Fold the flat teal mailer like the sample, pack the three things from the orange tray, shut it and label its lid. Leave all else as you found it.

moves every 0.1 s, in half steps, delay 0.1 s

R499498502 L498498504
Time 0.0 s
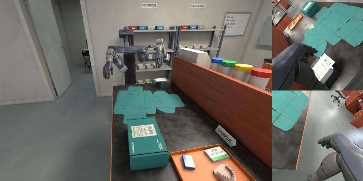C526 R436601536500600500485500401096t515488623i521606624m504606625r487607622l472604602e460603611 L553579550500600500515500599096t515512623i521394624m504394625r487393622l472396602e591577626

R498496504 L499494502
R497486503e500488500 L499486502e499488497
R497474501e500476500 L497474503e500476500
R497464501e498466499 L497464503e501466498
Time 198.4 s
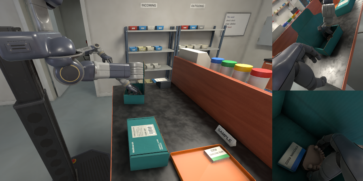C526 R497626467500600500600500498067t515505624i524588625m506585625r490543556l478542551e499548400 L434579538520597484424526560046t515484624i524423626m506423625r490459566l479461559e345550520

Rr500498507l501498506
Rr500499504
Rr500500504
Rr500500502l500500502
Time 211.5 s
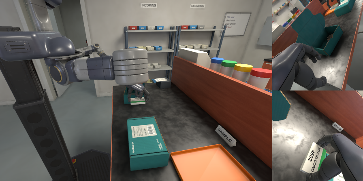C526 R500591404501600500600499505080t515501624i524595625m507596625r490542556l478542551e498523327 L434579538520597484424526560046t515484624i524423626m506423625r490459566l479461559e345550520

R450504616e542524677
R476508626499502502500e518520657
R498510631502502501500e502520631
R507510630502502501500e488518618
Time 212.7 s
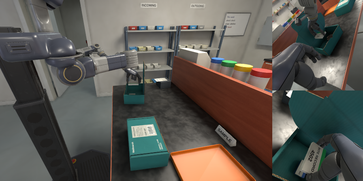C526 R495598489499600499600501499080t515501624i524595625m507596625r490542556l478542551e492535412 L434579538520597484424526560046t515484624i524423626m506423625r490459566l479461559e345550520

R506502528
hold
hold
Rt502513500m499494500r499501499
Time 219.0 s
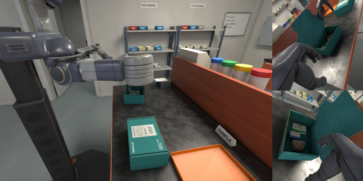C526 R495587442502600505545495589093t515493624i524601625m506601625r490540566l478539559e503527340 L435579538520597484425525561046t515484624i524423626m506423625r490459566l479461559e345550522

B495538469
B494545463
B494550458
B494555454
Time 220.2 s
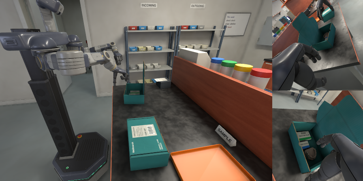C526 R471587461504600503576495565093t515493624i524601625m506601625r490540566l478539559e440528362 L454580573512597477455526585046t515484624i524423626m506423625r490459566l479461559e365550590

B496537469
B496529476
B497520483
B498511490
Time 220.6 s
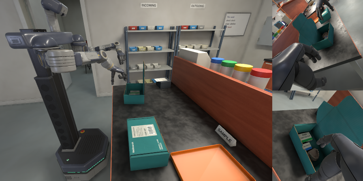C526 R468587466504600503582495558093t515493624i524601625m506601625r490540566l478539559e426528371 L460580580510597476463526589046t515484624i524423626m506423625r490459566l479461559e373550606

hold
hold
hold
hold
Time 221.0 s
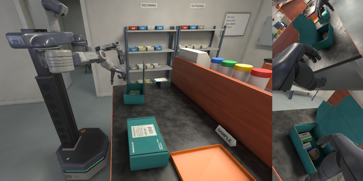C526 R467587465504600503582495557093t515493624i524601625m506601625r490540566l478539559e423528373 L461579579510597476464526590046t515484624i524423626m506423625r490459566l479461559e375550608

hold
hold
hold
hold
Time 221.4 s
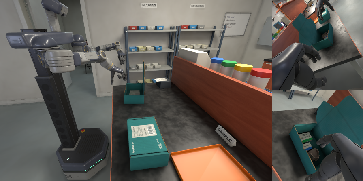C526 R467587466504600503582495557093t515493624i524601625m506601625r490540566l478539559e424527373 L461579580510597476464526590046t515484624i524423626m506423625r490459566l479461559e375550608

hold
Le509524495
Le516550487
Le523562481
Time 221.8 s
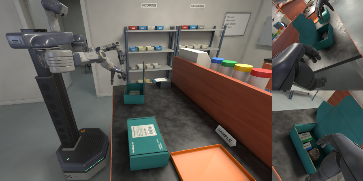C526 R467587466504600503582495557093t515493624i524601625m506601625r490540566l478539559e424528373 L461579580510597476464526590046t515484624i524423626m506423625r490459566l479461559e375552608

Le524558479
Le529554477
Le532552474
Le533548473
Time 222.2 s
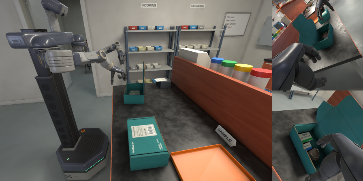C526 R467587466504600503582495557093t515493624i524601625m506601625r490540566l478539559e424527373 L461579580510597476464526590046t515484624i524423626m506423625r490459566l479461559e380565603

Le536544471
Le530534475
hold
hold
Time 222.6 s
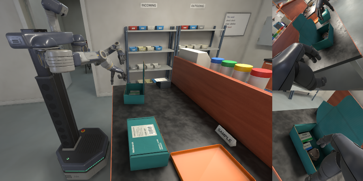C526 R467587466504600503582495557093t515493624i524601625m506601625r490540566l478539559e424528373 L461579580510597476464526589046t515484624i524423626m506423625r490459566l479461559e387575597

hold
Re502524501
Re502562496
Re499582497
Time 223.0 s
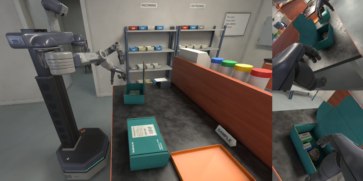C526 R467587466505600503582495557093t515493624i524601625m506601625r490540566l478539559e424530373 L461579580510597476464526590046t515484624i524423626m506423625r490459566l479461559e387575597

Re498588506
Re497592514
Re495588517
Re495584524
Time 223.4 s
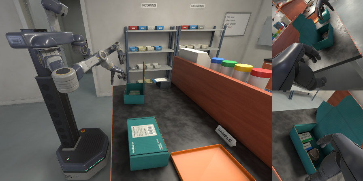C526 R467587466504600503582495557093t515493624i524601625m506601625r490540566l478539559e423549374 L461579580510597476464526590046t515484624i524423626m506423625r490459566l479461559e387575597

Re492580529
Re492578536
Re490574539
R498498499e491570544
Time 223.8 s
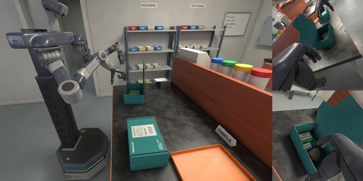C526 R467587466504600503582495557093t515493624i524601625m506601625r490540566l478539559e421567380 L461579580510597476464526590046t515484624i524423626m506423625r490459566l479461559e387575597

Re489564547
R498500499e489554543
Re494528526
hold
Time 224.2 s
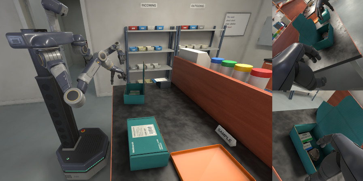C526 R467587466504600503582495557093t515493624i524601625m506601625r490540566l478539559e419581389 L461579580510597476464526590046t515484624i524423626m506423625r490459566l479461559e387575597

hold
R544512482503474499500t500504500i500496500m500497500 L518478457497482497500e487502501
R588526465503450499500t500512500i500488500m500489500 L536458418494462493500e484512496
R594530455505442498500t500513500i500487500m500488500 L541452400493456491500e496522488
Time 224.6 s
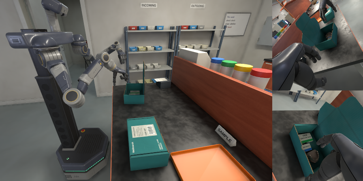C526 R474589464504600504574495567088t515495624i524598625m506599625r490540566l478539559e418582389 L464576574514596476456528585046t515484624i524423626m506423625r490459566l479461559e386575597

R578528459506440496500t500512500i500488500m500488500 L542452398493456491500e513526479
R550524462506440496500t500505500i500494500m500495500 L541450400493456491500
R523524466506440496500t500506500i500495500m500495500 L540450402491456490500
R507524468506440496500t500502500i500499500m500499500 L540452402491456490500
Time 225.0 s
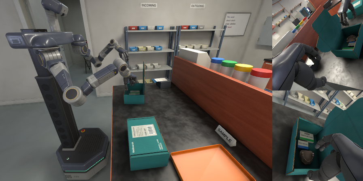C526 R488596455502600509537491593062t515508624i524584625m506586625r490540566l478539559e420577387 L474566552527594478432535565046t515484624i524423626m506423625r490459566l479461559e388579594

R501522470504444495500t500507500i500497500m500497500r500501499l501500499 L540452402493456491500
R499512480503466497500t500501500i500499500m500499500r500501500l501500500 L543452401493456491500
R499504493t500505500i500496500m500497500r500500499l500500499 L545454402493458491500
Rt500499500i500501500m500498500r500500501l500500501 L547458402493462491500
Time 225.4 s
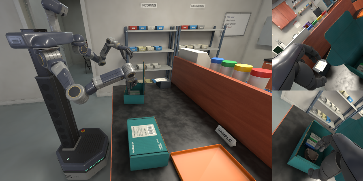C526 R489599451500599513505487599055t515513624i524582625m506583625r490541566l479539559e424575389 L484556531540591485418542538046t515484624i524423626m506423625r490459566l479461559e402575592

Ri500501500 L551464402493464491500
L559472403494470489500e606454431
L563480405496476488500e591458425
L566486408498480488500e577466417
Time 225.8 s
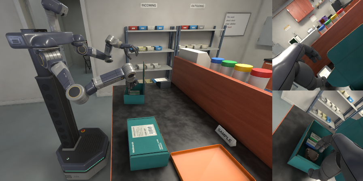C526 R489600451501599513505487599054t515513624i524582625m506582625r490540566l479539560e424575389 L497548509549587492415550515046t515484624i524423626m506423625r490459566l479461559e426564581

L568488409499484491500e567470411
L568490409499484491500e557472404
L563490416499484491500e546470411
L536494450499490493500
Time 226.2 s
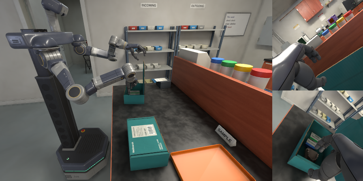C526 R489599451501599513505487599055t515512624i524582625m506582625r490540566l479539560e424575389 L513546489555583498417555504046t515484624i524423626m506423625r490459566l479461559e442556561

L510498487
hold
hold
hold
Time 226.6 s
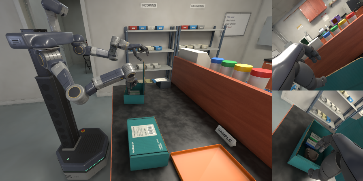C526 R489599451501599513505487599055t515512624i524582625m506582625r490540566l479539560e424575389 L516545484557582499418557501046t515484624i524423626m506423625r490459566l479461559e445553554

hold
R499500502 L499502502
R498500504
hold
